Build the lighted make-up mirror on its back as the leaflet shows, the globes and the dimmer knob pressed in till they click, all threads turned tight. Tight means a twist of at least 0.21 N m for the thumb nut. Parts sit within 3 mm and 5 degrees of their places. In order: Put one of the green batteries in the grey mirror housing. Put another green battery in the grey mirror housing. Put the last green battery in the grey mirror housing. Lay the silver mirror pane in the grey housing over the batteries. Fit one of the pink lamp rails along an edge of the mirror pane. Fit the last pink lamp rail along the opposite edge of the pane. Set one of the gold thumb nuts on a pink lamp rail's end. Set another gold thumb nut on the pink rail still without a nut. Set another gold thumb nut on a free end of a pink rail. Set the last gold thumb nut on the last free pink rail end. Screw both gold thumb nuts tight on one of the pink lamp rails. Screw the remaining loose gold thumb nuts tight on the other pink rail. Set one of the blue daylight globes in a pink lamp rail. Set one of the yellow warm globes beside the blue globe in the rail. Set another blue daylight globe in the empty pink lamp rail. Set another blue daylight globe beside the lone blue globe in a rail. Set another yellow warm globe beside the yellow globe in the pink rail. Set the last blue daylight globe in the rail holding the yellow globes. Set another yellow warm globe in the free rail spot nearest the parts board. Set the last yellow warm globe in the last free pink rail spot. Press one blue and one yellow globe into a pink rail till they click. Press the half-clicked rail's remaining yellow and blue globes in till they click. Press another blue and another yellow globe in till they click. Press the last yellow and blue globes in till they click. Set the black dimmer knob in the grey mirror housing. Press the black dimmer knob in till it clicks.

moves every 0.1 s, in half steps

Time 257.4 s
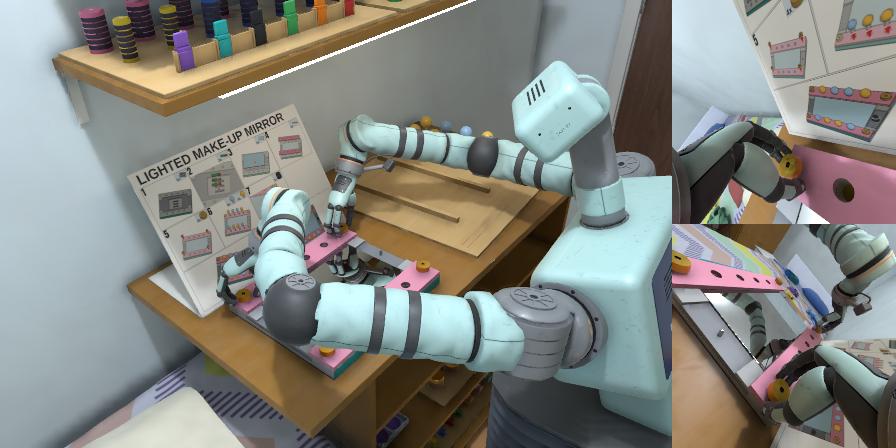C534 R494676509500600500452500412032t513517604i518561606m503561605e573647531 L446676456500600501593500537032t512483604i518439605m503438606e480623390

R504496499500412500500 L504496499498412498500e517466594
R504496499502438500500 L504496499498438498500e519466576
R505496497504472501500 L502492500498474500500
L504492501500494502500
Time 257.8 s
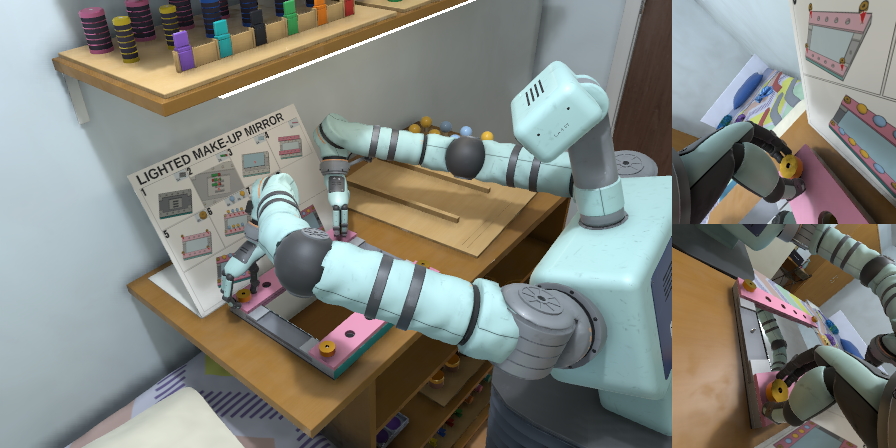C534 R493676509500600499495499400032t513517604i518561606m503562605e562640517 L446676456500600500568500574032t512483604i518439605m503438606e484617403

R508496498502500500500
hold
hold
hold
Rt500503500i500496500m500496500 Lt500497500i500503500m500504500
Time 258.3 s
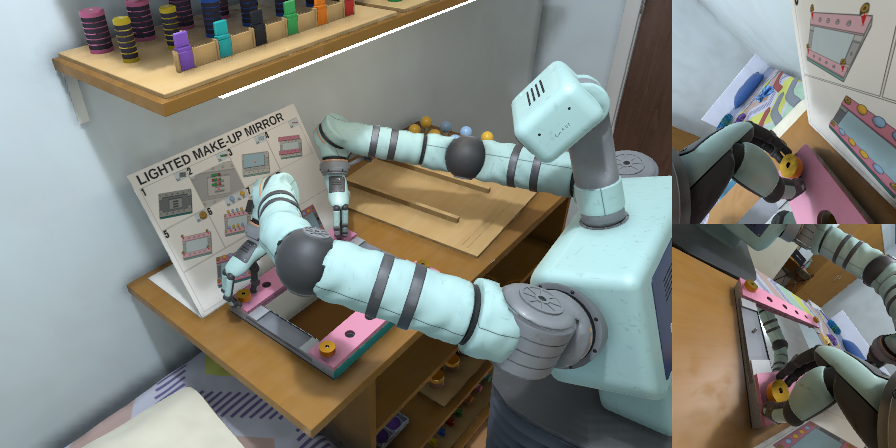C534 R493676509500600500496500400032t513517604i518561606m503562605e562640517 L446676456500600500567500574032t512483604i518439605m503438606e484617403

Rt500505500i500494500m500495500 Lt500495500i500505500m500506500
Rm500495500
Rt500502500i500498500m500499500 Lt501500500i499500500m500501500
Rt500506498i499495498m500498499 Lt501496499i499503499m500500499
Rt501513496i499491497m500496498 Lt501490497i499507498m500502498
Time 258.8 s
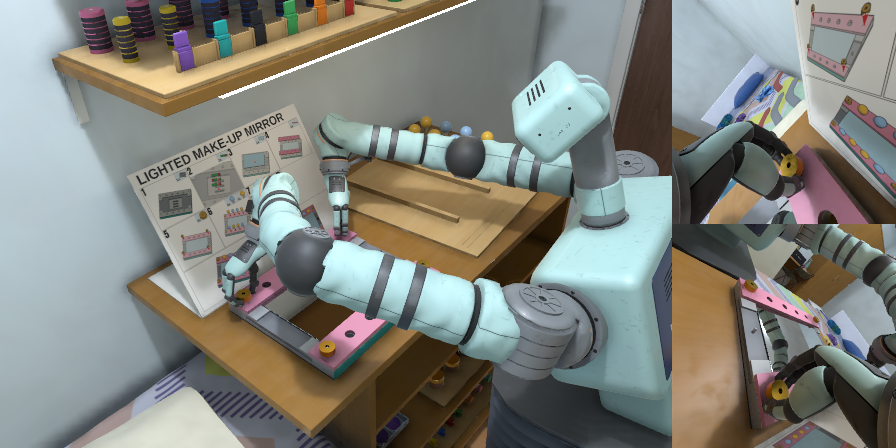C534 R493675509500600500496500400024t513521604i518557606m503558605e562640517 L446676456500600500567500574025t513480604i518442605m503443605e484617403

R506498499500508500500t501515496i499489497m500495498 L504496499500508500500t501485496i500510497m500504498
R506496499500540500500 L502496500500540500500
R506496499500572500500t500514496 L502496500500570500500t501486496i500511497m500504499
R506496499500586502500t501514496m501495499 L502496502500582500500
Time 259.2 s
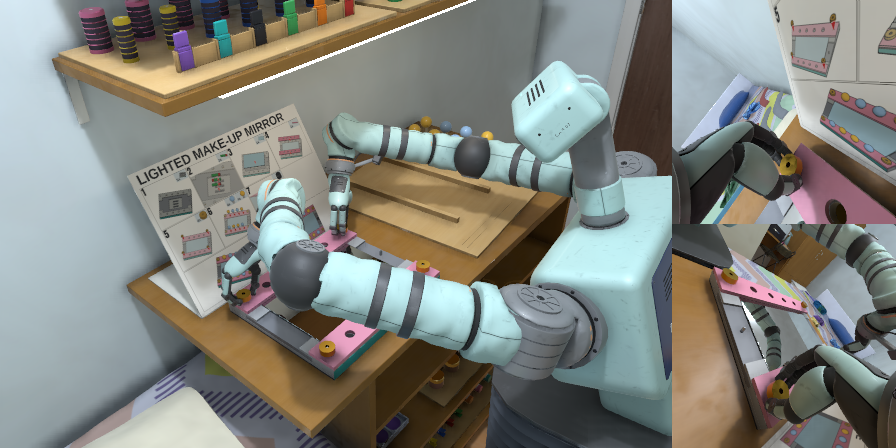C534 R493676509501600501468501405021t512523604i518556605m503557605e569645527 L446676456500600499586500552021t513477604i518443605m503445604e482619396

R504496499498590502500 L500496502500586500500
R504498499498590500500 L502496502500588500500
R502498500498590500500 L502496502500588500500
R502498500500590502500 L502496502502588500500
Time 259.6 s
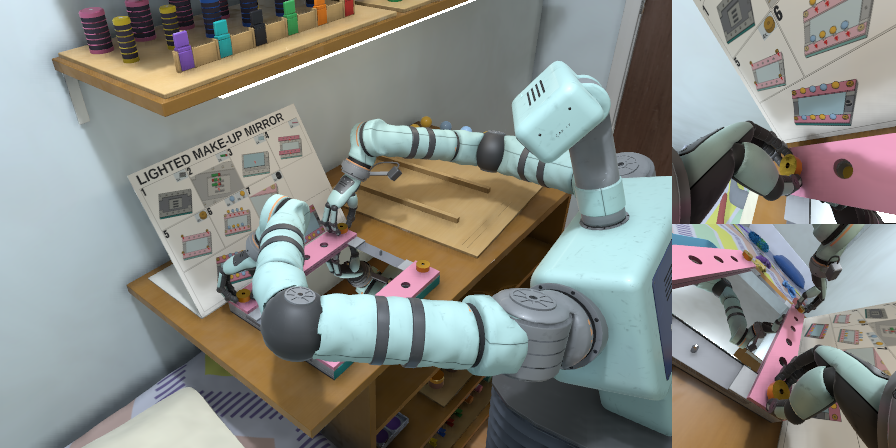C534 R493676509501600501415501447021t511523604i518555605m504557605e582647538 L446676456500600499599500488021t512477604i518443605m503445604e480624379

R504498501500590500500 L502496502502588500500
R504496501498590500500 L502496502500588500500
R502498502500590500500t505514497m500494498 L502496502500588500500
R502498502500590500500 L503496503500588500500
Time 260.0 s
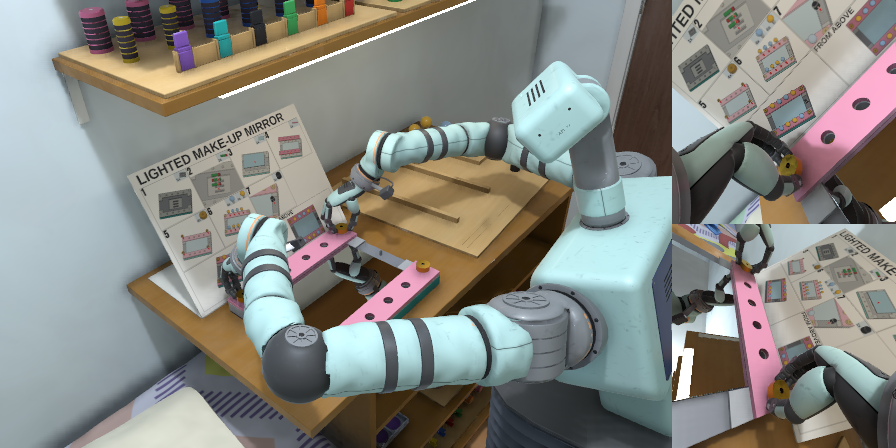C534 R493676509501600500401501514021t512523604i518556605m504557605e583640539 L445676456500600499570500428021t512478604i518443605m503445604e482628367

R504498501500590500500 L503496503500588500500
R504498501502592500500 L503496503502588500500
R502498502502592500500t502510497i499490497m500495498 L503496503502590500500t503485496
R502498502502590500500t501508497i499491497 L503496503500590500500
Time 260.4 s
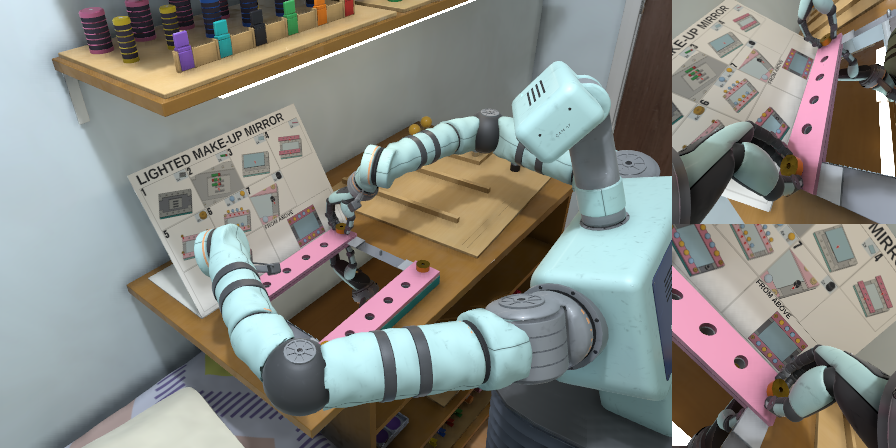C534 R493676509500600499433501574021t514524604i518557606m503557605e574632531 L445676456500600500509500400021t513478604i518444605m503446604e481634369

R505498503502590500500t500508498i499492498m500496499 L505496503500588500500
R504496501502590500500t500510497i499491497 L505496503500588500500e489518585
R504496501502584498500t500514496i499489497m500496499 L507496505498584500500
R504496501500552500500 L507496503498554502500
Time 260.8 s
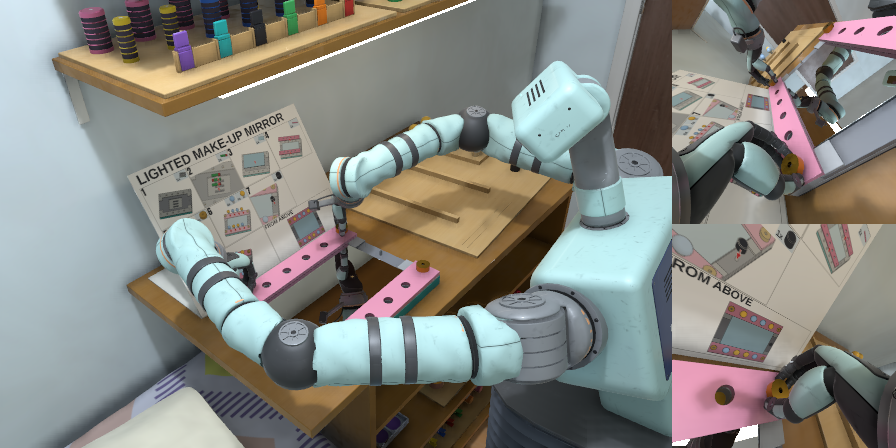C534 R493676509500600500486500599021t514523604i518556605m503556605e563624517 L445676457500600501453501412020t514478604i518443605m503446604e479638384

hold
R506496501502502500500
R506496501
hold
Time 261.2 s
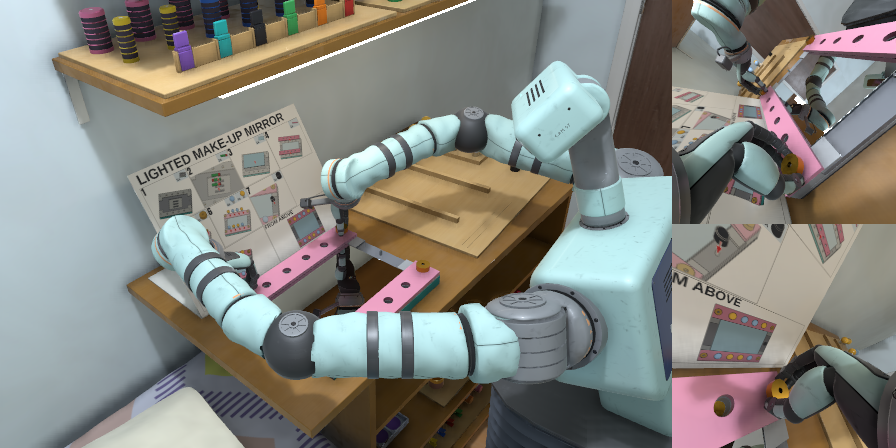C534 R493676509500600500502500600021t514523604i518556605m503556605e562623515 L445676457500600501440501420020t515478604i518443605m503447604e479638387

Rt500511497i500492498m501497499 Lt499489497i499507498m500501500
R506496501500496500500t500504499i500497499m500499499 L506496501500496500500t500496499i500502499
R506496501500486500500t500499500i500501500m500501500 L506496501500488500500t500501500i500499500m500499500
R504498501498454498500t500499500i499501500m500501500 L506496501498458500500t500501500i500499500m500499500
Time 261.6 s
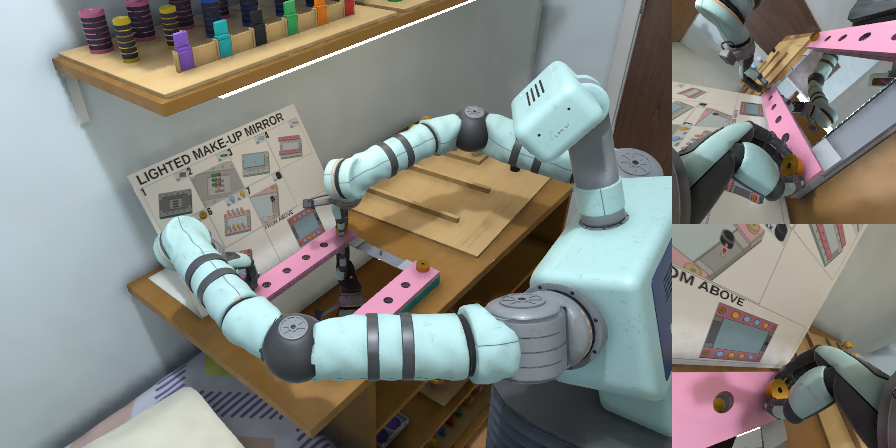C534 R493676509500600500492500600023t515521604i518557605m503557605e563623516 L445676457500600501448500415023t514480604i518443605m503446604e479638385

R504498499498422498500t499498500i499502500m500502500 L504496499498424500500t501501500i500498500m500498500
R506496499500406500500t499498500i500502500m500503500 L505496497500408500500t501501500i500497500m500497500
R506496499500400502500t499497500i500503500m500504500 L505496497502404500500t501501500m500497500
R504496499498400502500t500498500 L503496497502402500500i500499500
